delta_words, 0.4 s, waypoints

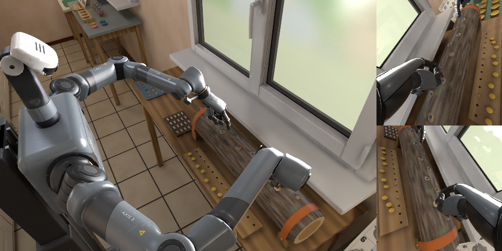R 218 746 485, -3 100 -9, 34 10 94, 0, tips 35 77 95, 29 108 122, 6 40 65, -13 37 59. L 40 745 826, -9 100 2, -97 -9 24, 0, tips 35 -77 95, 29 -108 122, 6 -40 65, -13 -37 60. Base. Camera 1802, -6 67 74, 100 10 0

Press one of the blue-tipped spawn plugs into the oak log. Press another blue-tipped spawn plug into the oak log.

R right 3 down 9 near 27 tipaway 0t501500499i500502499m500500501r500500501 L right 23 down 10 near 15 tipaway 0t500500500i500497499m500500500r500500500 B500500500
